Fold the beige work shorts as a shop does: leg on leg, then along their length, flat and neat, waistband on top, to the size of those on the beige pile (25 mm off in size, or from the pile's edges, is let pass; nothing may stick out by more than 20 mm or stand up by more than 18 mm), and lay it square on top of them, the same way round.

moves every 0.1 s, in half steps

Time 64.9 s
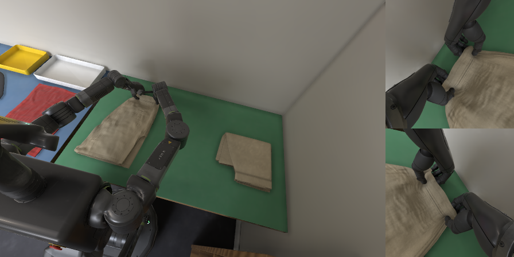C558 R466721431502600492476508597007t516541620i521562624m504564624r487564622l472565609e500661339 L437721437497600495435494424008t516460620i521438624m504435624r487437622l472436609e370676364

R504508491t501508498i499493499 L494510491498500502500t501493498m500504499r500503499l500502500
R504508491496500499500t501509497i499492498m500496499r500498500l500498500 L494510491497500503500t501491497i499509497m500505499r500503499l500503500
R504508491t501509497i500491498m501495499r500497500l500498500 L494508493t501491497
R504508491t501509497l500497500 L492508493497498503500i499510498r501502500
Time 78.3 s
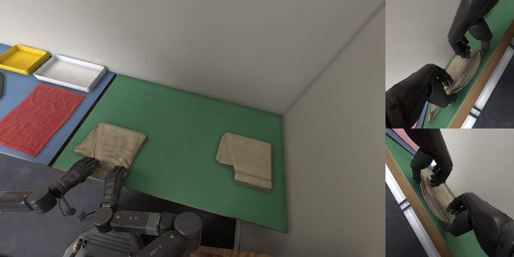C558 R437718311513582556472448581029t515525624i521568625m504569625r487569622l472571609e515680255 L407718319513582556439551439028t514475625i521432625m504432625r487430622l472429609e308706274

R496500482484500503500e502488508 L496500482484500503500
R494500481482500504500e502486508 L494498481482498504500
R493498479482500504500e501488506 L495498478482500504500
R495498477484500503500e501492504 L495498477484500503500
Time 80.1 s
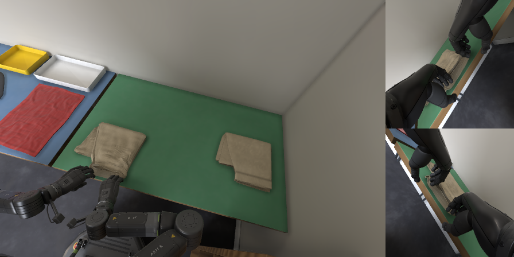C558 R434718298508594533475470592029t515525624i521569625m504569625r487569622l472571609e516677256 L403718306508594534437531428028t514475625i521431625m504431625r487430622l472429609e309706277

hold
hold
R500494502495498503500t500499500i500501500m500501500r500501500l500502500 L500492502492502500500t501501500i500499500m500499500r500499500l500499500
R503488503487498505500t500498500i500502500m500502500r500502500 L499486506484502501500t501502500i500498500m500498500l500498500
R506480509479496508500t500497500i500503500m500503500r500503500l500503500 L498478511478504503500t500503500i500497500m500497500r500498500l500497500
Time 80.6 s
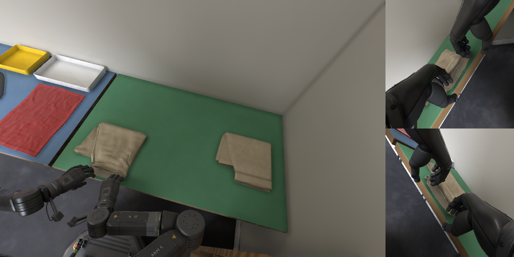C558 R434717299506595530474473593031t515524624i521569625m504570625r487570622l472572609e517675256 L403717306508596528437527427030t515476625i521430625m504430625r487430622l472428609e310704279

R508476510475496509500m500502500 L497476513476504501500i500498500l500498500
R511470514476494511500t500496500i500504500m500503500r500504500l500504500 L495470517474506501500t500504500i500496500m500496500r501496500l500497500
R512466518477494509500t500498500i500502500m500502500r500502500l500502500 L492466520476506501500t500502500i500498500m500498500r501498500l500498500
R515462521485494507500t500496500i500504500m500504500r500504500l500504500e521448492 L491460524484508501500t500504500i500496500m500496500r500496500l500496500
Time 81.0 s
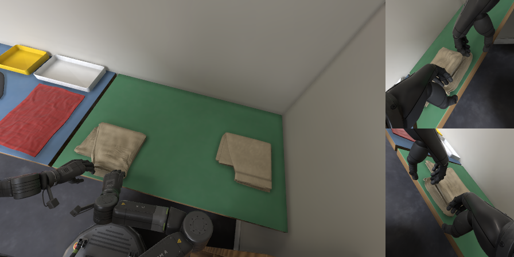C558 R436712301499599513472487595038t515521624i521573625m504573625r487574622l472576609e521666254 L402711309507599511433513427037t515479625i521426625m504427625r488426622l472424609e310699286

R519460523493492504500t500498500i500502500m500502500r500501499l500502500e520454488 L489460527492508500500t500502500i500498500m500498500r500498500l500498500
R526458525497490503500t501496500i500503500m500503500r500503499l500504500 L485460534496510499500t500504500i500497500m500496500r500496500l500496500
R533458530498490500500t501498500l500502500 L482460541498510500500t500502500m500499500r500498500l500498500
R536460533498490500500t500496500i500503500m500503500r500504500l500503500 L479460547498510500500t500504500i500497500m500497500r500497500l500497500
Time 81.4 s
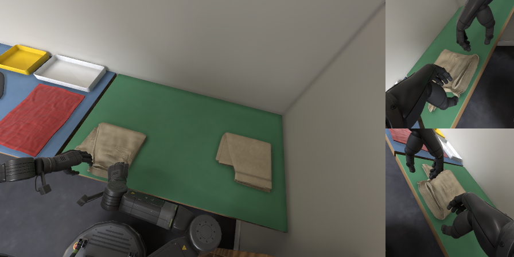C558 R441704307496600509466490594044t515517624i521576626m504577625r487577621l472580609e526657251 L400704316508600506429510431044t515483625i521423625m504423625r488423622l472421609e308692290

R538462535500490500500t500498500r500502500 L480462549500510500500t500502500i500498500
R538464535500492500500t500497500i500503500m500503500r500502500l500502500 L478464550500508500500t500503500i500497500m500497500r500497500l500498500
R538466533500492498500r500502500 L479468545500508502500l500498500
R530472526500492498500t500498500l501502500 L482474539500508502500
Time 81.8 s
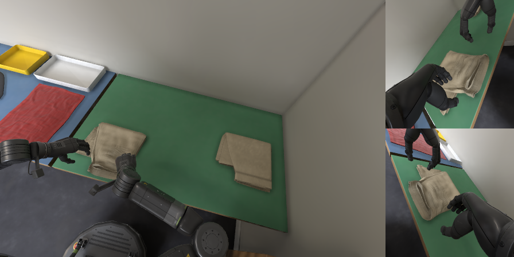C558 R449697314496600508460491591050t515514624i521580626m504580625r487580621l472582610e528652247 L395697326507600505424509435050t515485625i521420625m503420625r488420622l472418610e305686293

R525478521 L486480530
R515488511500498500500 L491488516502502500500
L497494505
hold
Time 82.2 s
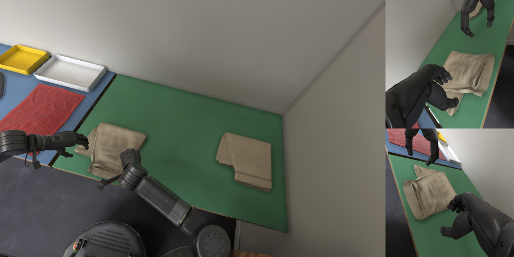C558 R452694317496600508458491590052t515513624i521580626m504580625r487581621l473583609e529651246 L394694330507600505423509437051t515486625i521420625m503420625r488419622l472417610e304684293

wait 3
R497500497 L499500496
hold
hold
R500498498
hold
hold
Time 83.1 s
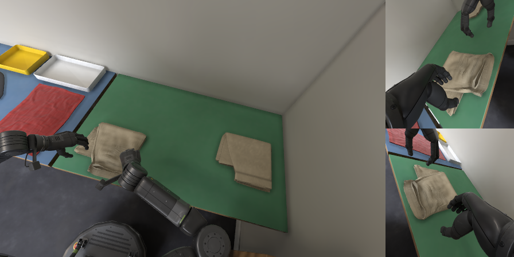C558 R452694317496600508458491590052t515513624i521580626m504580625r487581621l473583609e529651246 L394694330507600506423509437051t515486625i521420625m503420625r488419622l472417610e304684293

B501502498
B502507494
B505516487
B508525480
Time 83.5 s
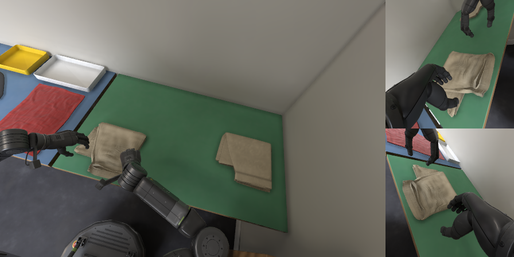C558 R452694317496600508461491591052t515513624i521580626m504580625r487581621l473583609e527651245 L394694332507600506421509439051t515486625i521420625m503420625r488419622l472417610e303684296

B511533473
B514540467
B517547461
L500498500 B518553456
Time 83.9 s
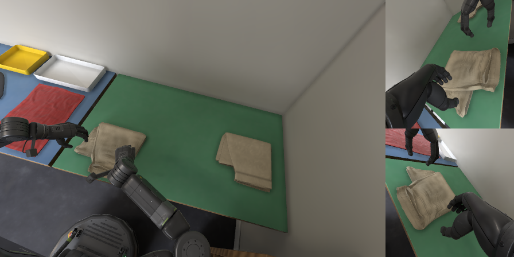C558 R446694321497600508470491595052t515513624i521580626m504580625r487581621l473583609e515651242 L389694342508600505416509447051t515486625i521420625m503420625r488419622l472417610e297684313

B520558452
B522562448
B524565446
B525568444
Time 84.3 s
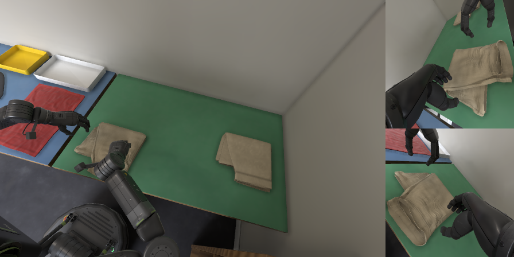C558 R438694328498600509485491598052t515513624i521580626m504580625r487581621l473583609e496651239 L386694357508600504408509461051t515486625i521420625m503420625r488419622l472417610e291684342

B525568443
B526568442
B525567443
B524566445
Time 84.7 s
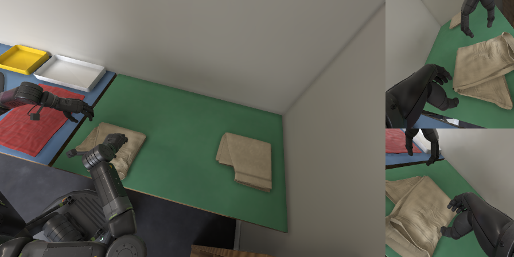C558 R432694337500600509501491600052t515513624i521580626m504580625r487581621l473583609e474651239 L385694374509600502403509477051t515486625i521420625m503420625r488419622l472417610e289684375

B522562449
B521558452
B519553456
B516547461
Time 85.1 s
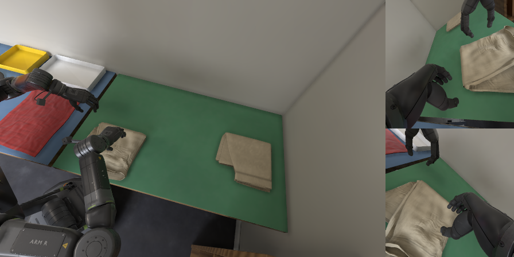C558 R428694345501600508515492599052t515513624i521580626m504580625r487581621l473583609e455651243 L387694389509600501401509490051t515486625i521420625m503420625r488419622l472417610e291684404

B514540467
B511533472
B508526479
B505517486
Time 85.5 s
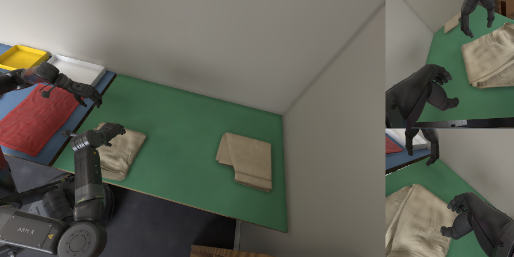C558 R426694350502600508522492597052t515513624i521580626m504580625r487581621l473583609e444651246 L388694396509600500400509497051t515486625i521420625m503420625r488419622l472417610e295684420

B503508493
hold
hold
hold
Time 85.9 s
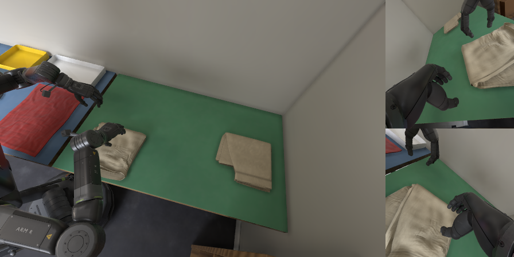C558 R426694349502600509523491597052t515513624i521580626m504580625r487581621l473583609e443651246 L389694396509600500400509498051t515486625i521420625m503420625r488419622l472417610e296684422

hold
hold
R497496500 L497496500
R498488499e497504500 L498486499e500492497
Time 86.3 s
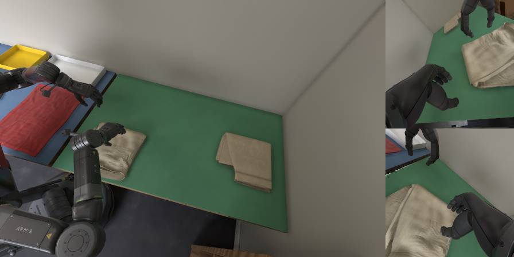C558 R426694350502600508523491597052t515513624i521580626m504580625r487581621l473583609e443651246 L389694396509600500400509498051t515486625i521420625m503420625r488419622l472417610e295684422

R497474497e493502499 L497472497e500478494
R497460497501500498500e490492499 L498460496501500498500e496462492
R497450497e488482498 L497452497e496454492
R498440499e489476501 L498442499e501450493
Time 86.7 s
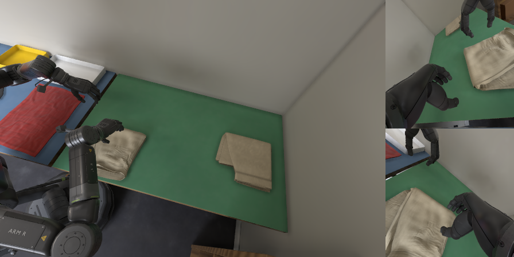C558 R426685349502600509523491597052t515513624i521580626m504580625r487581621l473583609e441649246 L388685396510600501400510498051t515486625i521420625m503420625r488419622l472417610e295678421

R500446500e490474502 L498446499e501452493
R500454500e490472502 L500452500e499456492
R498458499e490470499 L500458500e496456492
R498456499e490468499 L498454499e496454492
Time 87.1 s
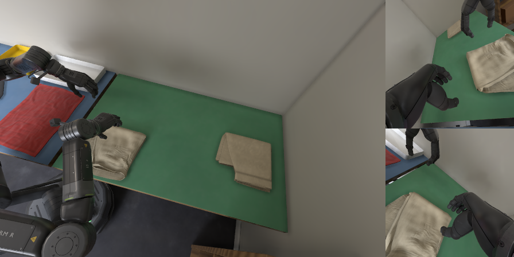C558 R426676349502600509523491597052t515513624i521580626m504580625r487581621l473583609e439644246 L389676396510600500400510498051t515486625i521420625m503420625r488419622l472417610e295668419

R498454499e492468501 L497456497e495454493
R498458499e492468501 L498458499e495456493
R498458499e492470501 L498460499e495458493
R497458500e492470501 L498458499e498458493
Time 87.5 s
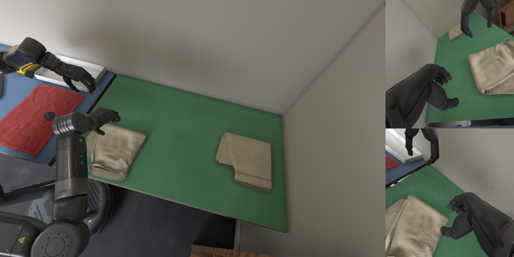C558 R426667349502600509523491597052t515513624i521580626m504580625r487581621l473583609e437637246 L389667396510600500400510498051t515486625i521420625m503420625r488419622l472417610e294659418

R497456500e493470502 L497456500e498456493
R498456499e493470502 L499454502e500456494
R498456499e493470502 L498456499e500456494
R498458499e493474502 L498458499e500458494
